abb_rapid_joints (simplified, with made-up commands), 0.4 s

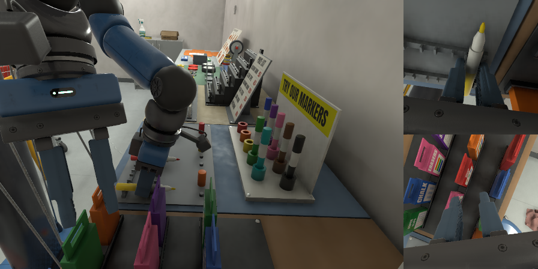R joints 19 -17 130 -16 -92 -144, 350 -377 174, 22 -38 -90, -86 -51 0, 27. L joints -49 29 47 13 -88 -132, 348 -172 21, -29 0 -96, 0 -100 0, 20. Torso joints 802. Base. Camera 453 -543 346, 2 88 -47, 100 0 5
T_ROB_R: MoveAbsJ [19.3,-17.5,130.3,-16.5,-92.4,-143.5], v10, fine, tool0;
T_ROB_R: g_MoveTo 26.9;
T_ROB_L: MoveAbsJ [-49.4,29.2,47.4,12.6,-87.8,-132.2], v10, fine, tool0;
T_ROB_L: g_MoveTo 19.9;
Set_torso [802.4];
Set_base [0.0,0.0,0.0];

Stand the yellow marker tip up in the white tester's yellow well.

T_ROB_R: MoveAbsJ [19.3,-17.3,130.2,-16.4,-92.3,-143.5], v10, fine, tool0;
T_ROB_L: MoveAbsJ [-49.3,30.1,45.3,12.9,-86.9,-132.6], v30, fine, tool0;
T_ROB_L: g_MoveTo 0.0;
Set_base [-0.1,0.0,0.0];
